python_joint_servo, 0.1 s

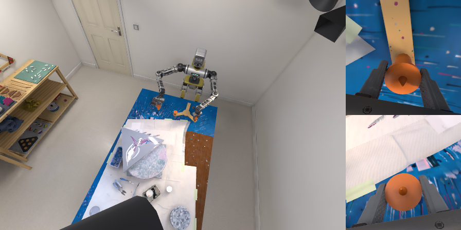R joints 70 57 -71 88 -125 54 36, 623 -341 911, 68 0 -73, 0 -100 0, 48. L joints 78 18 -83 53 -102 86 -107, 582 148 826, 1 0 -100, -61 79 0, 48. Torso joints 363. Base. Camera 1725 28 2489, -55 -9 -83, -26 96 7
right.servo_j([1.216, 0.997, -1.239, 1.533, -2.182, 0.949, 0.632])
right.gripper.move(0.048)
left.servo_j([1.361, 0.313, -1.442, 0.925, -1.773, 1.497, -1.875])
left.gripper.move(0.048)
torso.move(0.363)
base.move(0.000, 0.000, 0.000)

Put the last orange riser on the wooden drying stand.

right.servo_j([1.202, 1.051, -1.257, 1.697, -2.129, 0.924, 0.576])
right.gripper.move(0.039)
left.servo_j([1.362, 0.314, -1.442, 0.926, -1.773, 1.498, -1.873])
left.gripper.move(0.038)
